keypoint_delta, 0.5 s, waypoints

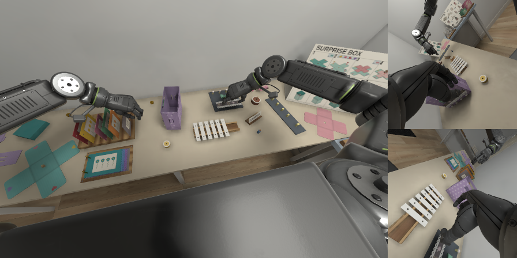R 170 446 390, -4 99 17, -98 0 -19, 38, tips 13 4 99, 13 74 99, 5 36 63, -8 34 56, -18 33 50. L -228 415 293, 11 99 13, -99 12 -4, 11, tips 12 -27 104, 20 -52 105, 5 -51 105, -8 -34 55, -18 -33 50. Base. Head -12 60. Camera 1420, 0 87 50, 100 0 0

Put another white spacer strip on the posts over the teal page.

R480612532489504457532505465t501515492i501486492m500500501l500500500 L499500500497501500505500500t500500500i500500500m500500500r500500500l501500499 E500500
